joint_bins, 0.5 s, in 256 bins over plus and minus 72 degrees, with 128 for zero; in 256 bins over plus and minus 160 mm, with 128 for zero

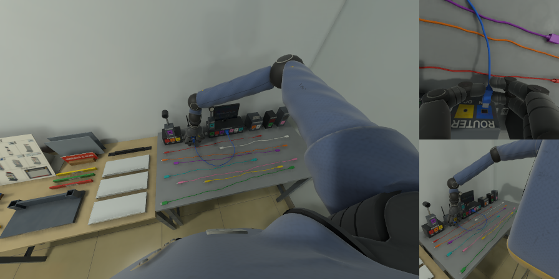R joints 87 23 -116 92 -56 -4 63, 776 -37 824, 5 11 -99, -10 99 11, 6, tips 0 -17 158, 15 9 160, -15 13 160. Torso joints 815. Base. Head -12 50. Camera 134 -21 1626, 62 -13 -77, -21 -98 0

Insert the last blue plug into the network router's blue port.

128 127 129 124 128 131 124 0 128 128 128 128 128 128 128 128 128 128 128 128 128 128 128
